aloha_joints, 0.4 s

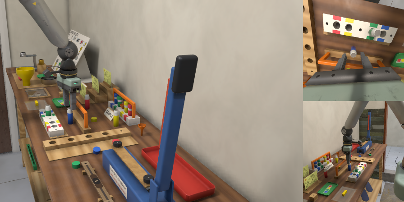R joints 1 29 -3 119 2 33 -20, 479 -26 83, 0 0 -100, -26 97 0, 44. Torso joints 483. Base. Camera 191 -1245 537, 45 83 -33, 88 -47 5
[0.014, 0.498, -0.052, 2.076, 0.043, 0.570, -0.355, 0.40, 0.483, 0.000, 0.000, 0.000]

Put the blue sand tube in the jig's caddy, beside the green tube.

[0.021, 0.571, -0.045, 2.082, 0.047, 0.491, -0.360, 0.40, 0.483, 0.000, 0.000, 0.000]
